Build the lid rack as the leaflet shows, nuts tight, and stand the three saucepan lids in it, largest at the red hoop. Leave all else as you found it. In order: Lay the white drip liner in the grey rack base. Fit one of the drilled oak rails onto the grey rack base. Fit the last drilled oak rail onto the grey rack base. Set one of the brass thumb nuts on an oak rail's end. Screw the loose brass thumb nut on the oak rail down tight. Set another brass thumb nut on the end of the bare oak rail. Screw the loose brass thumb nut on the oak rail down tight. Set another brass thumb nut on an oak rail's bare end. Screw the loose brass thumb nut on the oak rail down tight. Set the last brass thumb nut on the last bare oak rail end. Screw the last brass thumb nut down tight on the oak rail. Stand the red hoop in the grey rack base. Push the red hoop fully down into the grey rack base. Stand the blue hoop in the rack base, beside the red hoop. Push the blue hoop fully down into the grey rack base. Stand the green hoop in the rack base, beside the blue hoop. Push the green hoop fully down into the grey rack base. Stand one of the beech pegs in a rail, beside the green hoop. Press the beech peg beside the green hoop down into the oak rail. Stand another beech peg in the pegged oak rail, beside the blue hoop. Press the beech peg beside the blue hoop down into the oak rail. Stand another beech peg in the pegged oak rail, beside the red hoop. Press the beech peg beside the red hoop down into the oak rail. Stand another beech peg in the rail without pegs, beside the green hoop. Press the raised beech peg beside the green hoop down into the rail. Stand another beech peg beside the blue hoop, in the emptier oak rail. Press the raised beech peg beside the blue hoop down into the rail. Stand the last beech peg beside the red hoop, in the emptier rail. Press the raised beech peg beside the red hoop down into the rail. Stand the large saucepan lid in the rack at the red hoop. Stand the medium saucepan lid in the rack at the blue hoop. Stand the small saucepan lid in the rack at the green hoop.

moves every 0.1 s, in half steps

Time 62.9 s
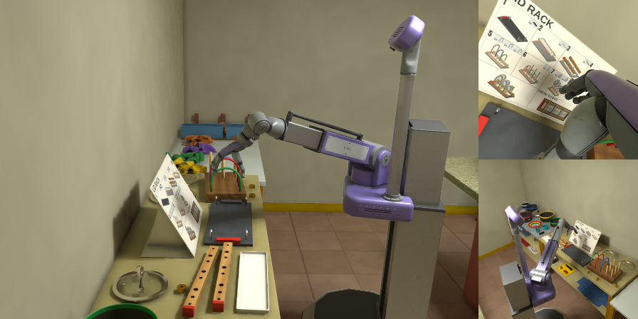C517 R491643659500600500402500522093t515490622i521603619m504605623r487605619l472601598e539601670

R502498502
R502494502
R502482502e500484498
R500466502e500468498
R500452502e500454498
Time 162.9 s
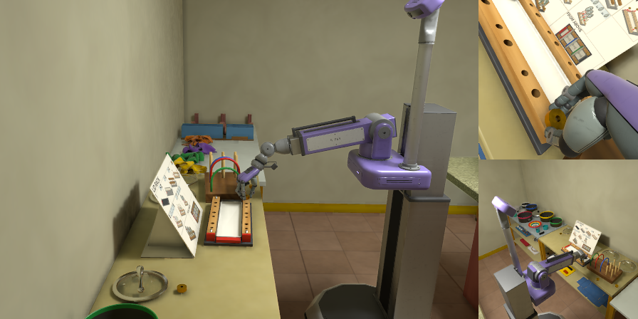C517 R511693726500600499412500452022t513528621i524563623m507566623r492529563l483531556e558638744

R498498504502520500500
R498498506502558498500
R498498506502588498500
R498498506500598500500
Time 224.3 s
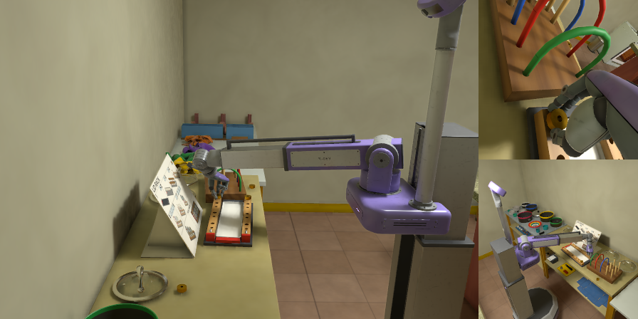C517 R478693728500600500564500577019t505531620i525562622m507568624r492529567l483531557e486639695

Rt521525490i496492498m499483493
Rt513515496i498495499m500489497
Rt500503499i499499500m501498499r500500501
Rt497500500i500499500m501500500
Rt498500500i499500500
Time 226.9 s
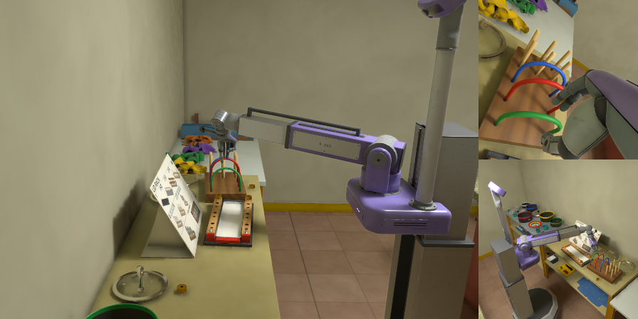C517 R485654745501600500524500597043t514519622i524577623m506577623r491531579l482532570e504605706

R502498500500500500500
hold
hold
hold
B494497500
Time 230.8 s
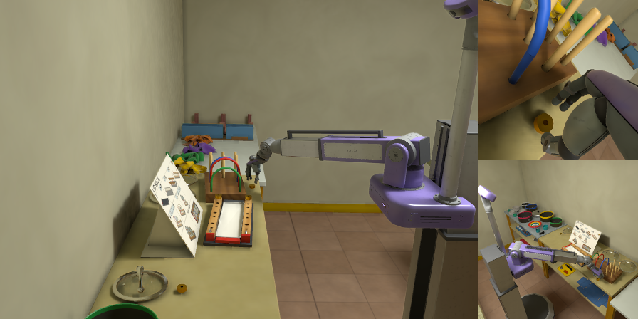C517 R520697791501600500449500586043t515519622i524577623m506577623r491531579l482532570e555642752

R500528500
R502530498
R502530500
R500520500
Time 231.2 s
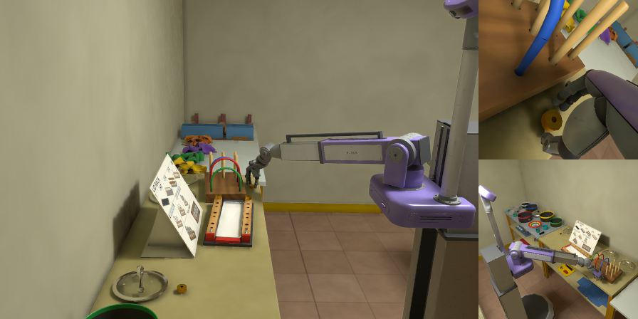C517 R520703791500600501449500586043t515519622i524576623m506577623r491531579l482532570e555647752

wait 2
R502498498
hold
Rt500503500i500497500m500496500
Rt500506500i500494500m500493500
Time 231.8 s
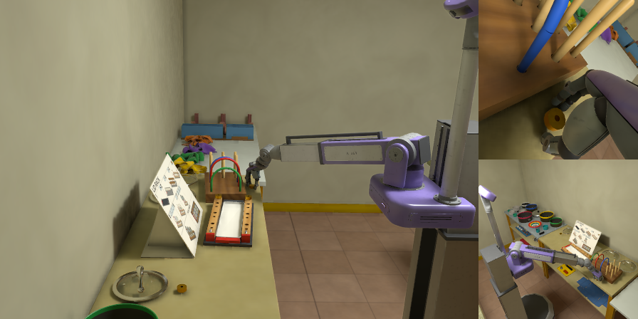C517 R520704791500600501449500586042t515519622i524576623m506576623r491531579l482532570e555648752

Rt500509500i500491500m500490500
Rt500510500i500490500m500495500
Rt500503500i500497500m500495500
Rt500497500i500497500m500499500
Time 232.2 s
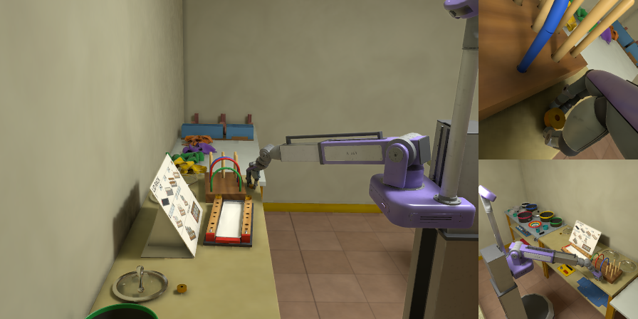C517 R520704791500600501449500586026t514527622i524567623m506568623r491531579l482532570e555648752

Rt501502499i499500500m500497499r500500499
Rt501508498i499497500m500496499r500499496l501500498
Rt501507499i499498500l501499496
Rt500505499r500499496
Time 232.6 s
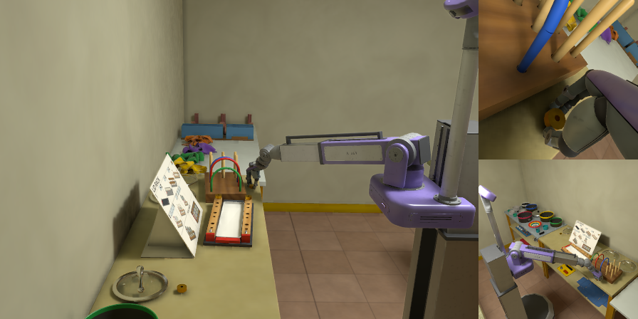C517 R520704791500600501449500586025t515527622i523566623m507567623r491531576l482532568e555648752

R502484498t500505499m500496498r500499496l501499496
R502460496500498500500t500507498i500497499r500499496l501500496
R501432482500488500500r500499496
R497408462500474500500t500509498i500496499m499494499r500499496l501500496
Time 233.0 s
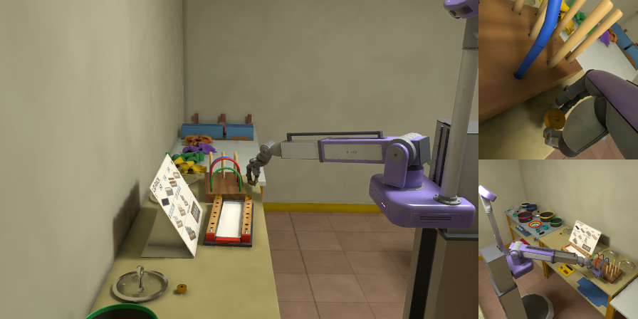C517 R520697790501600500446500584024t515527622i524566623m507567623r492530572l483531563e556642751

R498394440500460500500t501510498i499495499r500499496l501500496
R496388424498450500500t501511497m499493498r500499496l501500496
R495392410498442500500t501512497i499494499m500492497r500499496
R495400402500434502500r500500496l500500498
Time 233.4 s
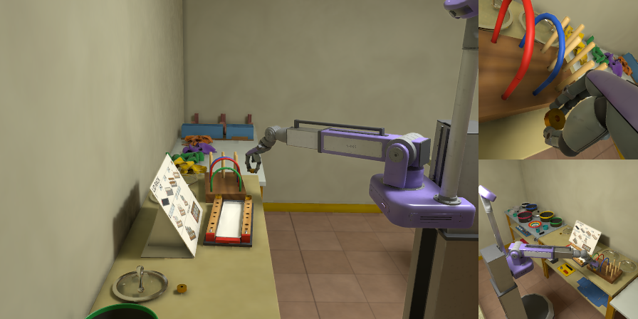C517 R519679779501600501426500567024t515527622i523565623m506566623r492529568l484531559e561624744

R494422392500426502500r500500496
R493448378498418500500
R492480370498412500500
R492502366498410500500
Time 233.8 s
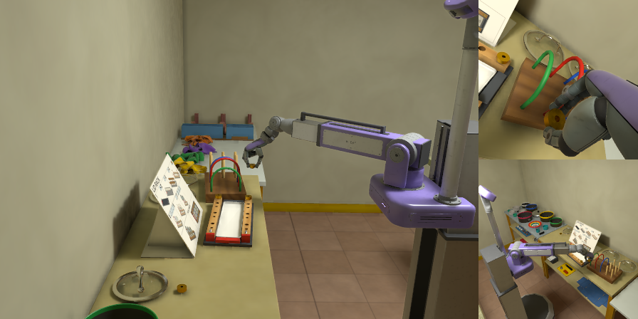C517 R518665754500600502401500515023t515527622i524565623m506566623r492528565l483531557e565615736

R492516366498408500500
R492520368496410500500
R492522366496410500500
R492520366498410498500
